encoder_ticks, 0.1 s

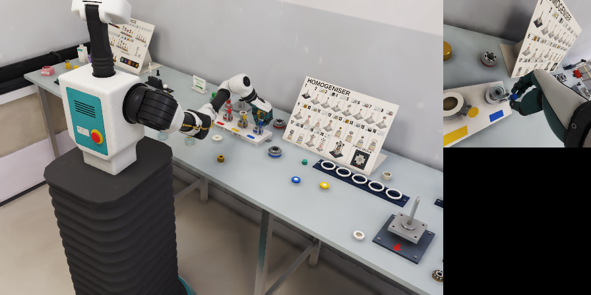R joints 50 -9 50 -38 -80 60, 658 -227 97, 0 0 -100, 59 -81 0, 13, tips 15 31 125, 24 61 126, 6 58 126, -10 41 61, -21 40 55. Torso joints 391. Base. Camera -822 -894 1017, 72 42 -55, 52 -86 2
2615,1947,2619,1618,1136,2725,13,15,31,125,24,61,126,6,58,126,-10,41,61,-21,40,55,391,0,0,2048

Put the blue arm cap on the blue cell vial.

2620,1945,2629,1618,1124,2718,23,15,28,125,24,65,126,6,66,125,-10,41,63,-21,40,57,391,0,0,2048
